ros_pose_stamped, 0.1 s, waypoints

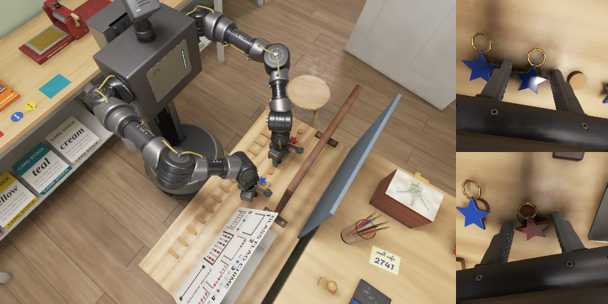R 620 -124 16, 11 10 -99, 34 -94 -6, 55. L 633 82 17, 15 -1 -99, -4 -100 0, 54. Base. Camera 767 -461 1143, -28 35 -90, 80 59 -2
right_pose: {position: {x: 0.6203, y: -0.1238, z: 0.0163}, orientation: {x: -0.982, y: -0.171, z: -0.063, w: 0.042}}
right_gripper: {position: 0.0545}
left_pose: {position: {x: 0.6330, y: 0.0817, z: 0.0167}, orientation: {x: 0.997, y: -0.021, z: 0.077, w: 0.002}}
left_gripper: {position: 0.0540}
base: {forward: 0.0000, left: 0.0000, turn_left: 0.000}

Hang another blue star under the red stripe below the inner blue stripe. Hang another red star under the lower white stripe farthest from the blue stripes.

right_pose: {position: {x: 0.6204, y: -0.1238, z: 0.0163}, orientation: {x: -0.982, y: -0.170, z: -0.064, w: 0.042}}
left_pose: {position: {x: 0.6323, y: 0.0818, z: 0.0160}, orientation: {x: 0.997, y: -0.023, z: 0.072, w: 0.002}}
left_gripper: {position: 0.0531}
base: {forward: -0.0003, left: 0.0000, turn_left: 0.000}
